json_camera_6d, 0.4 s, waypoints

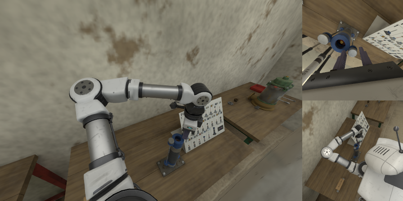R 167 156 487, 0 79 61, 38 -57 73, 40. Base. Camera 735, 0 -79 -61
{"arm": {"position": [0.167, 0.156, 0.487], "rotation": [-0.926, -0.232, 0.296, 0.376, -0.566, 0.733], "gripper": 0.040}, "base": [0.000, 0.000, 0.000]}

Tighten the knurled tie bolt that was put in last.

{"arm": {"position": [0.167, 0.157, 0.488], "rotation": [-0.926, -0.233, 0.297, 0.377, -0.566, 0.733], "gripper": 0.000}, "base": [0.000, 0.000, 0.000]}
